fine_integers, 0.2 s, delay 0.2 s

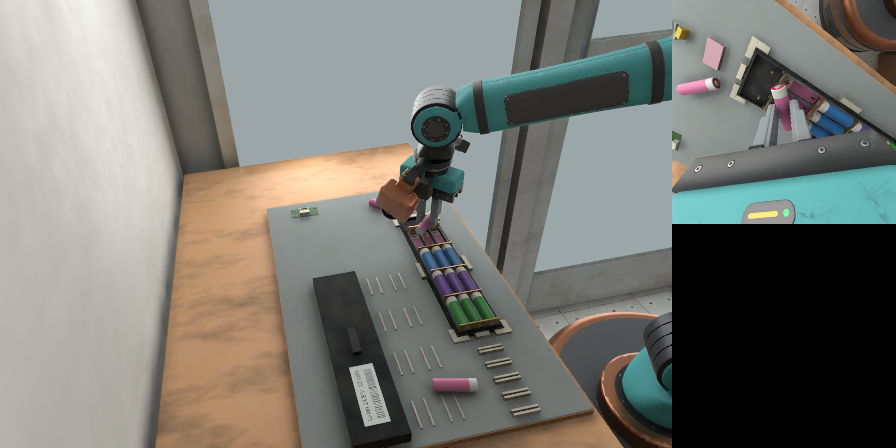R 445 -389 65, -2 -7 -100, -41 91 -5, 18. Camera 993 235 648, -39 -71 -58, -86 51 -6
44494,-38879,6507,6497,-30335,984,1756

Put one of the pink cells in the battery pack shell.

42974,-36995,6494,16439,-25996,790,1460
